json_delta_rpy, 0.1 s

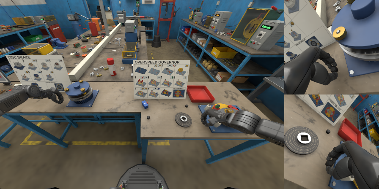R 362 -388 45, 0 0 -100, 100 -1 0, 13, tips 15 32 124, 25 59 126, 6 60 125, -10 40 59, -21 40 54. L 536 608 46, 1 0 -100, -97 -25 -1, 14, tips 15 -30 125, 24 -59 126, 6 -59 125, -10 -40 59, -21 -39 54. Base. Head 0 45. Camera 72 1 578, 71 0 -71, 0 -100 0

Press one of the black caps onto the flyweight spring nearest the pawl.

{"right": {"position": {"x": 0.1, "y": -0.7, "z": 16.0}, "grip": 0.01}, "left": {"position": {"x": -0.7, "y": -0.5, "z": 16.6}, "rotation": {"roll": -0.1, "pitch": 0.0, "yaw": -0.8}, "grip": 0.00, "index": {"index_x": 0.6, "index_y": 1.0, "index_z": -0.5}}}
